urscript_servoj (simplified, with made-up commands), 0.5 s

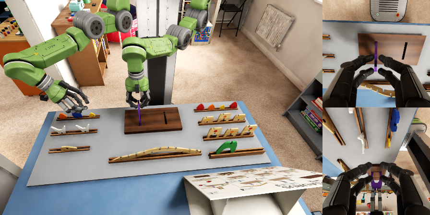R joints 41 6 82 1 151 143 -93, 451 -381 148, 0 57 -82, -100 0 0, 17, tips 18 -16 146, 18 16 146, -18 16 146, -18 -16 146. L joints -42 10 58 40 53 -138 5, 457 -136 154, 0 0 -100, 0 100 0, 9, tips 18 12 146, 18 -13 146, -18 -13 146, -18 12 146. Torso joints 754. Base. Camera 987 -115 698, -67 10 -74, 11 99 4
right: servoj([0.7237, 0.1001, 1.4233, 0.0210, 2.6364, 2.4981, -1.6231])
right: rq_move(221)
right: set_thumb([0.018, -0.016, 0.146])
right: set_index([0.018, 0.016, 0.146])
right: set_middle([-0.018, 0.016, 0.146])
right: set_ring([-0.018, -0.016, 0.146])
left: servoj([-0.7244, 0.1772, 1.0083, 0.7056, 0.9225, -2.4164, 0.0798])
left: rq_move(237)
left: set_thumb([0.018, 0.012, 0.146])
left: set_index([0.018, -0.013, 0.146])
left: set_middle([-0.018, -0.013, 0.146])
left: set_ring([-0.018, 0.012, 0.146])
set_torso([0.754])
set_base([0.000, 0.000, 0.0000])

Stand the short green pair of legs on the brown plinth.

right: rq_move(220)
right: set_index([0.018, 0.016, 0.147])
right: set_middle([-0.018, 0.016, 0.147])
right: set_ring([-0.018, -0.016, 0.147])
left: servoj([-0.6053, 0.1424, 1.1660, 0.6273, 0.9909, -2.5075, 0.2475])
left: rq_move(221)
left: set_thumb([0.018, 0.017, 0.146])
left: set_index([0.018, -0.016, 0.146])
left: set_middle([-0.018, -0.017, 0.147])
left: set_ring([-0.018, 0.016, 0.147])
set_base([0.000, 0.000, 0.0001])
